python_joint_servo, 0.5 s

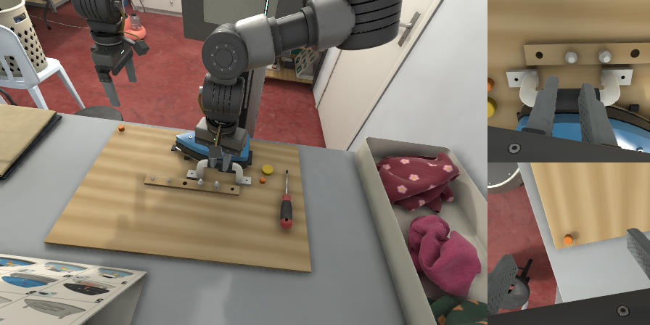R joints 122 37 -125 137 -62 7 -93, 390 -260 964, 0 0 -100, 99 11 0, 110. L joints 100 4 -112 89 -68 11 -13, 524 46 893, 0 0 -100, -14 -99 0, 22. Torso joints 714. Camera 917 126 1367, -66 -3 -75, -17 98 11
right.servo_j([2.132, 0.646, -2.186, 2.384, -1.082, 0.126, -1.623])
right.gripper.move(0.110)
left.servo_j([1.751, 0.068, -1.962, 1.557, -1.191, 0.185, -0.223])
left.gripper.move(0.022)
torso.move(0.714)

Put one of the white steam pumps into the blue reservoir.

right.servo_j([2.136, 0.648, -2.186, 2.385, -1.083, 0.130, -1.624])
left.servo_j([1.679, 0.042, -1.994, 1.468, -1.162, 0.149, -0.139])
torso.move(0.713)
